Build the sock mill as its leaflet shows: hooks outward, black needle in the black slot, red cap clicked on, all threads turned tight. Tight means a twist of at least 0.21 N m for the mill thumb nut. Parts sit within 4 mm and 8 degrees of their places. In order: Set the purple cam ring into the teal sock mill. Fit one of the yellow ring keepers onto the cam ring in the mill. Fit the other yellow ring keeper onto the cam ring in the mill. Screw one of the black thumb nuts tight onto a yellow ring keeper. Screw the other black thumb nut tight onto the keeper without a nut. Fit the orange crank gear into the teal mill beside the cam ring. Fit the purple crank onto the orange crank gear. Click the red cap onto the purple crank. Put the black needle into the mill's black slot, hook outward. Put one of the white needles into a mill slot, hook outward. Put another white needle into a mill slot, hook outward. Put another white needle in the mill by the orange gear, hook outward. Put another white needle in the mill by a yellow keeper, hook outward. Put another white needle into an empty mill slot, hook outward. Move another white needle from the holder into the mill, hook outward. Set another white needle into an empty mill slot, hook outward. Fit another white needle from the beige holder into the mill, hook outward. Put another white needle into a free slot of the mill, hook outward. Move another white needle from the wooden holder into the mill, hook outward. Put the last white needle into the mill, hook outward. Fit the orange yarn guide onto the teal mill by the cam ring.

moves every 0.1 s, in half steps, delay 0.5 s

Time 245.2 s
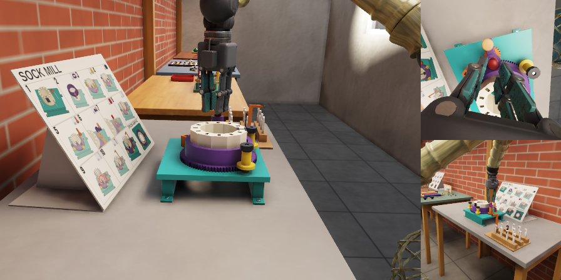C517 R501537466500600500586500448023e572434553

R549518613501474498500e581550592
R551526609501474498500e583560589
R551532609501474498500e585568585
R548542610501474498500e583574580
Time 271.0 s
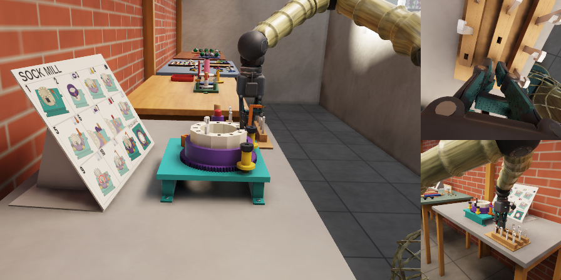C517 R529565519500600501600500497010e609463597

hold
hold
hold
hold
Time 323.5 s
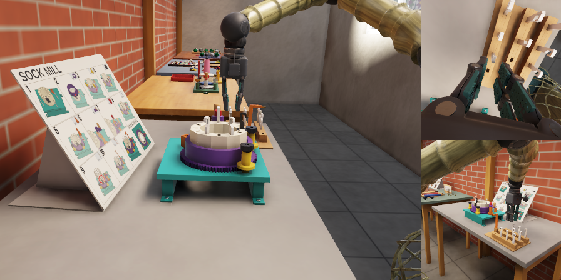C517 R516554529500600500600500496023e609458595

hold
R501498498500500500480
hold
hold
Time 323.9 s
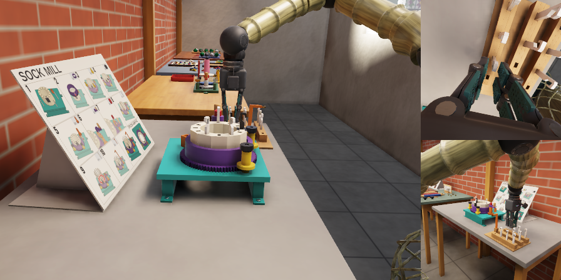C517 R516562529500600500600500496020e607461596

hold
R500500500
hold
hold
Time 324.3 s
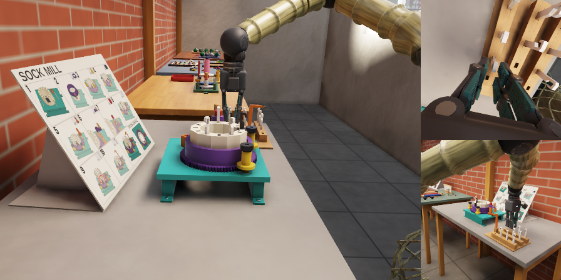C517 R516562529500600500600500496005e607461596

hold
R501488498
R501478498
R501468498
R499460495
R496442475500508500500e501476489
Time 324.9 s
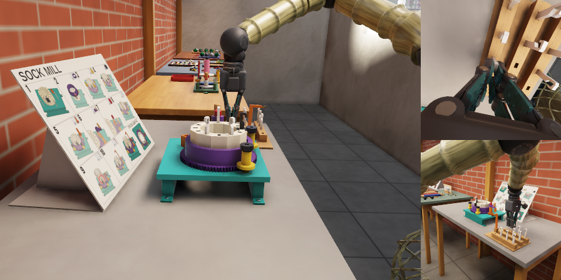C517 R516562529500600500600500496005e607461596

R496430447500518500500e489458475
R494428418500528500500e469442457
R491432398500536500500e456432443
R491442387500540500500e449428432
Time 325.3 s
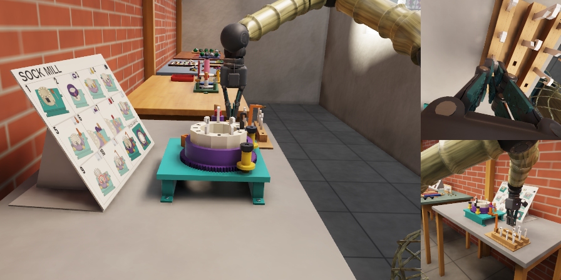C517 R516557529500600499600500496005e608459595

R490448384500542500500e447430424
R491452382500542500500e448432417
R490458379498542499500e450434414
R490462377498544499500e449436407
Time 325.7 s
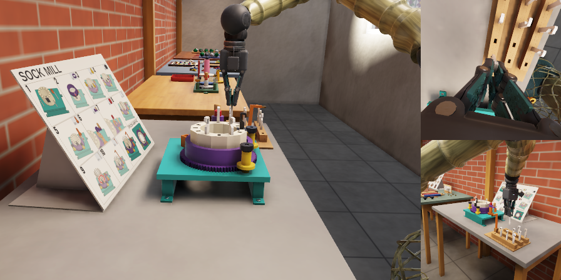C517 R515543516500600500598500480005e603447587

R490466377498544499500e452440402
R490472377499544502500e454446398
R490480377499544502500e456450395
R491492387497540501500e459460398
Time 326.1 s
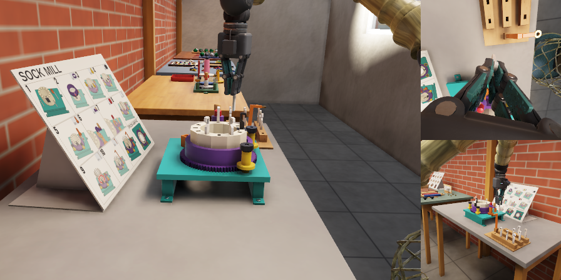C517 R513532491500600500587500451005e592432569

R491506403498534499500e464474410
R494522437497524501500e470490439
R497532468497512501500e478500467
R499522490e486504488
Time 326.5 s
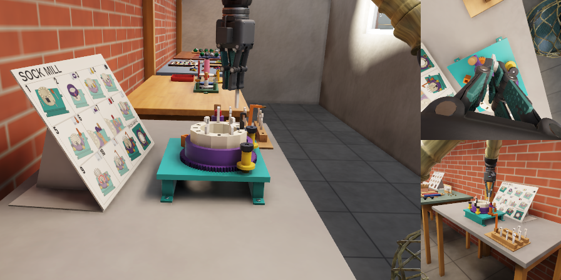C517 R512526465500600500567500426005e582420546

R499508497500502500500e497504498
hold
hold
R500502500500498500500
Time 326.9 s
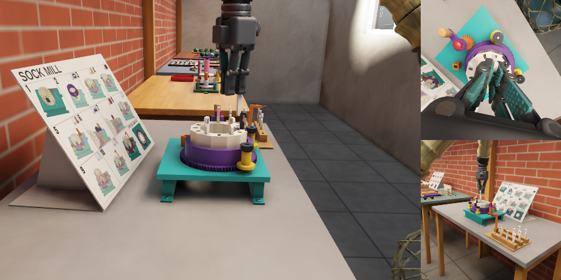C517 R510528447500600500549500413005e575416532

R500508500
R500510500499498502500
R501512498
R501518498
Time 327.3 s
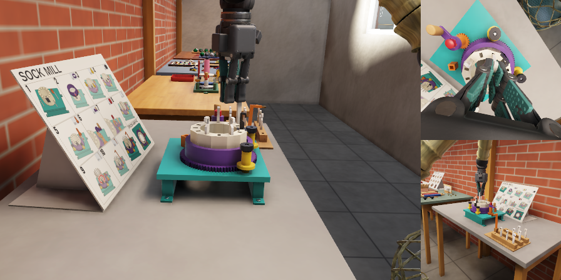C517 R510530446500600499548499412005e575416531

R500524500
R498532499
R500534500
R500530500
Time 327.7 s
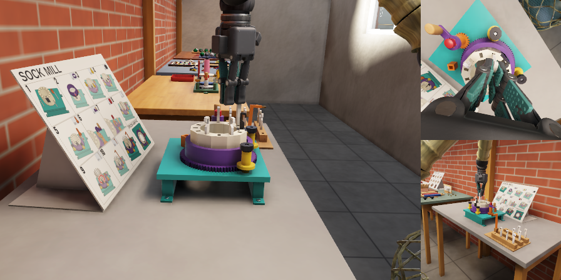C517 R510532446500600499549499413005e574417531

R501524498e487512499
R501512498e490508501
R500504500
hold
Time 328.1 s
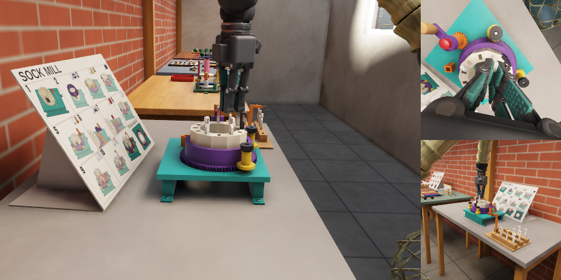C517 R510537446500600499549499413005e571418530

hold
R500500500500500500510
R500500500500500500506
hold
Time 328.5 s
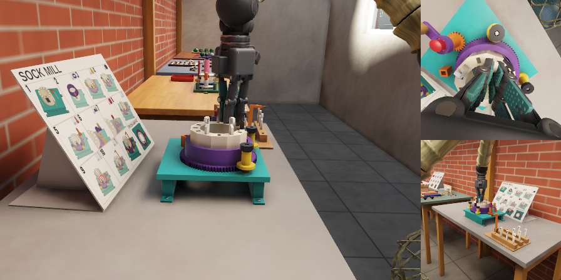C517 R510541446500600499549499413005e569420530

R501500498
hold
hold
hold
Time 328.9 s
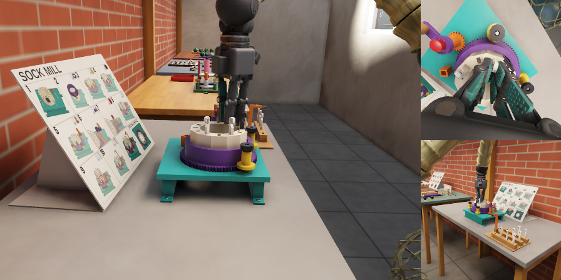C517 R510542446500600499549499413014e569420530

R500486500
R500470500
R500456500
R502450504
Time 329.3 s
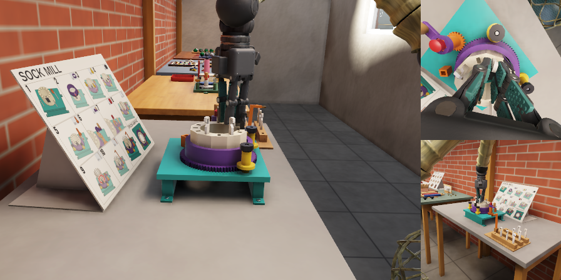C517 R510542446500600499549499413012e569420530

R511450525500490500500e533494539
R520452553501480498504e544504569
R531468582500472500500e552514591
R539486601500464500506e558526604
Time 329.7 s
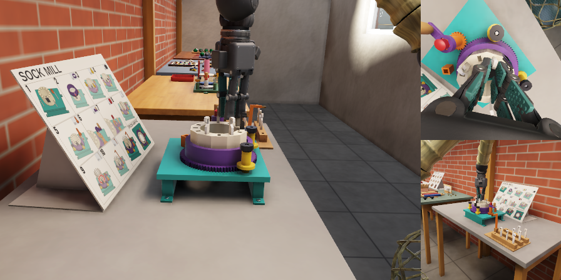C517 R510536446499600499549499413012e572418530

R541500606501462498500e561536611
R542508609501462498500e563544607
R542514609501460498500e567550605
R543520607500460500504e569556601
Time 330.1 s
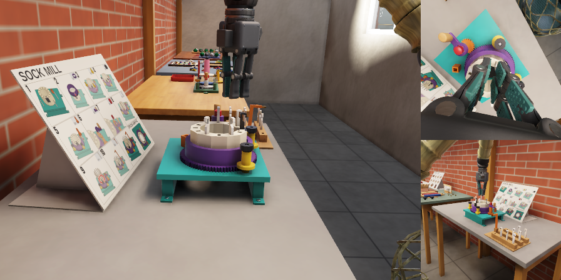C517 R514527457499600499560500420016e581418544

R544526605503460499500e569562597
R542528604503462499500e572568592
R540532603503462499500e575576586
R540538603503462499500e579582584
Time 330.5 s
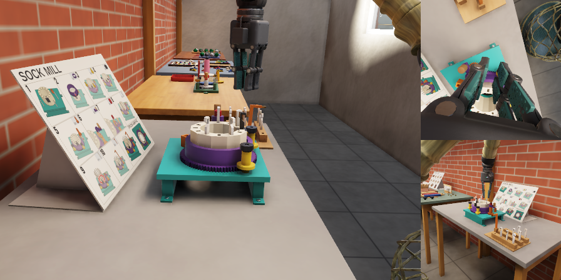C517 R523528480500600499580499441018e595427567

R539544601503464499500e577588576
R536550594501466498503e573596569
R532554578501472498503e562586553
R524556559503478499500
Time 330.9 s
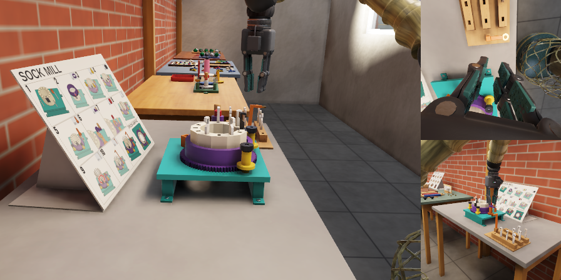C517 R531534503499600499594500466022e611443588

R514548536503486499500
R508538518502492501500
R503522506
hold
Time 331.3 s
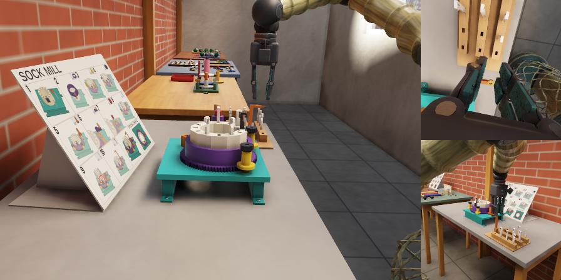C517 R539544523500600498599500490025e627463603

hold
hold
R503524499501500498497
R503546499501500498495
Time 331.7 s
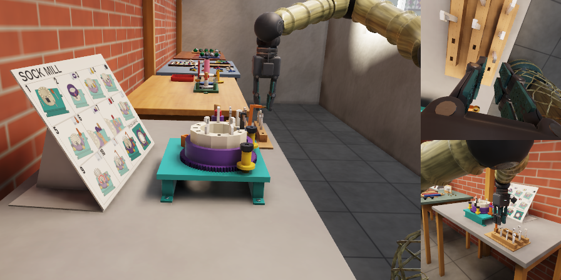C517 R541552528499600499600501497025e631470606

R500550500e486512501
R500538500e491516504
R501522498e496508502
hold
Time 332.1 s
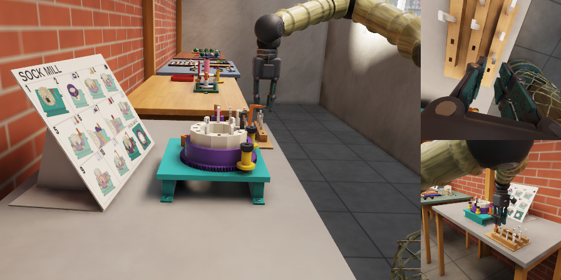C517 R541554528500600499600500497024e630470606

hold
R501498498500500500480
hold
hold
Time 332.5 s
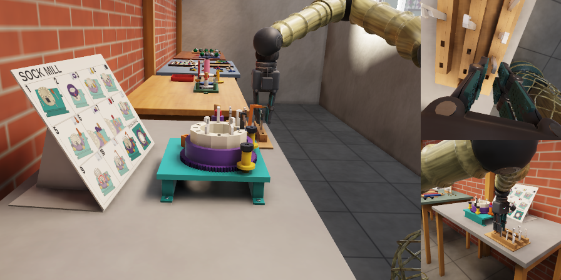C517 R541563529500600500600500497020e627472606

hold
hold
hold
R500488500
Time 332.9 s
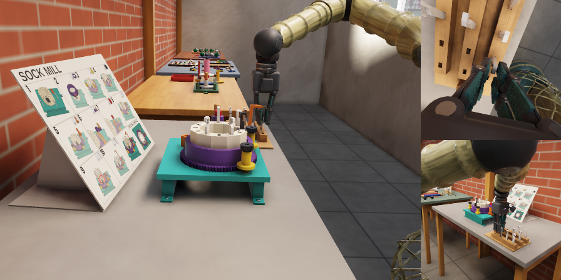C517 R541563528500600500600500497005e627472606

R500476500
R501468498
R499460497
R496436491500498500500
R493412480500494500500e501466489
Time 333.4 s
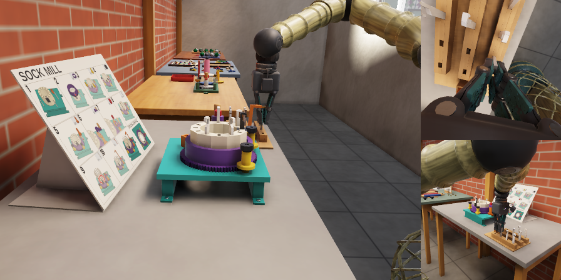C517 R541562528500600500600500497005e628472606

R491398460502488501500e487446479
R485398441501482498500e470424464
R479404424501476498500e454410451
R477412411498472499500e448414445
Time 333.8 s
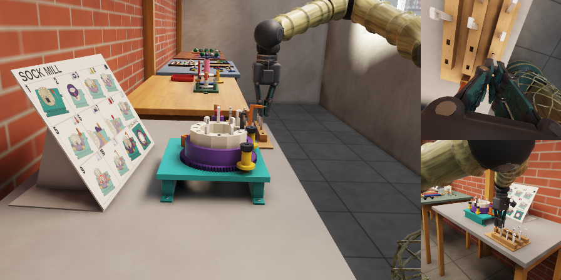C517 R541552528500600499600500498005e630469605

R477422404498470499500e444420441
R475432398497468501500e438428435
R472442392497466501500e433434432
R470448386498464499500e429440427
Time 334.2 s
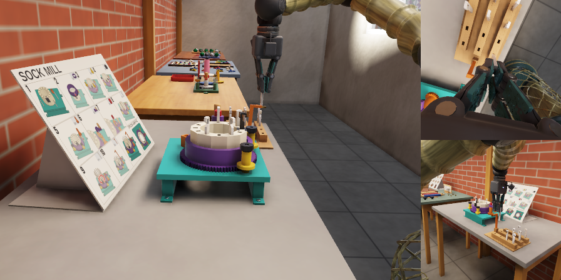C517 R538531516500600500599500510005e624454598

R471458385500462500500e426448423
R471464382499462502500e425456421
R467474380497462501500e422464419
R468486378497462501500e419472415
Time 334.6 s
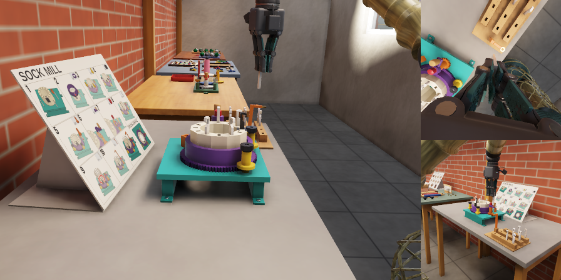C517 R533516495500600500594500533005e611437584

R468502378497462501500e418482414
R469516381497462501500e416494413
R470540386498462499500e412506416
R474562400498466499500e417518423
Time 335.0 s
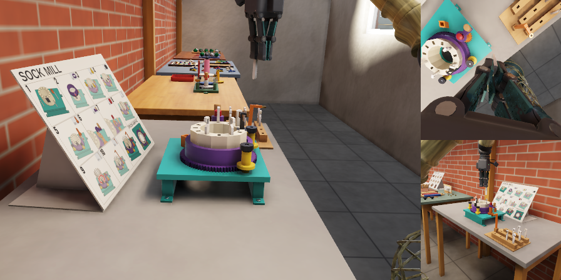C517 R527507470500600501581500558005e595426566

R481578429497476501500e431524443
R488582456497486501500e447528463
R494572478499494502500e463526479
R497554494499498502500e479520493
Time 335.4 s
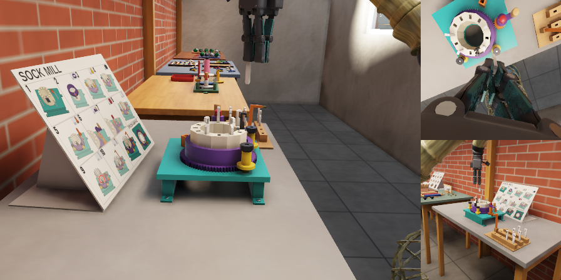C517 R521511444501600500562499578005e577424547

R500528500
R502510501
hold
hold
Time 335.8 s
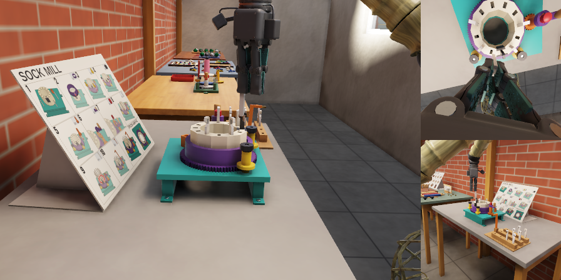C517 R518526433501600500552500586005e565429537

R498502499
R500506500
R500510500
R500512500
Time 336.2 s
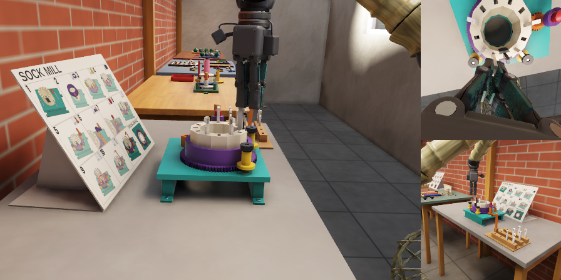C517 R518530433500600499552500586005e563430536

R500518500
R500524500
R500530500
R500534500
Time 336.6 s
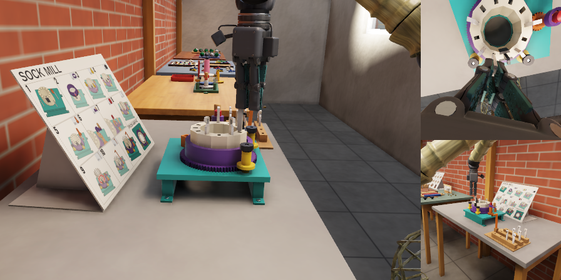C517 R518532433500600499552500586005e563431536

R500532500
R500524500e488514500
R501512498
hold
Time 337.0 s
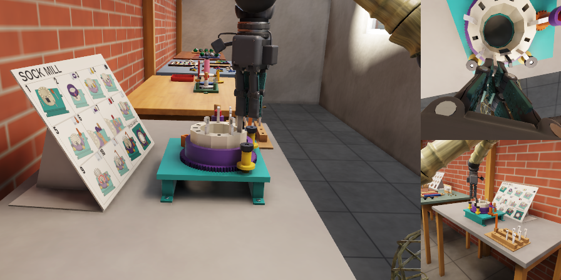C517 R518536433500600500552500586005e561432535

hold
R500500500498500499510
R500500500498500499506
hold
